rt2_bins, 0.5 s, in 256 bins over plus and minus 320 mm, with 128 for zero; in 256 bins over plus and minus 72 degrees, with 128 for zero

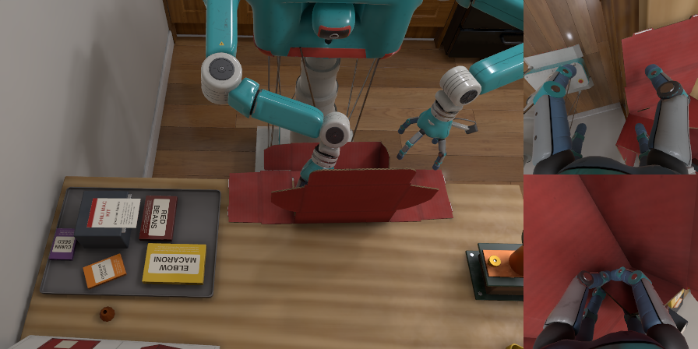R 555 -60 837, 48 -25 -84, 14 -92 36, 1, tips 0 -6 122, 8 0 122, 0 8 122, -8 0 123. L 397 234 872, 14 -19 -97, 83 55 1, 119, tips 0 66 123, 66 0 123, 0 -66 123, -66 0 124. Base. Camera 1109 -151 1899, -51 -2 -86, -3 100 0

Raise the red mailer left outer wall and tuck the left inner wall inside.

0 128 128 128 128 128 128 255 128 128 128 128 128 128 128 128 128 128 128 128 109 132 108 119 125 187 0 128 129 128 129 128 128 128 127 128 127 128 128 128 128 128
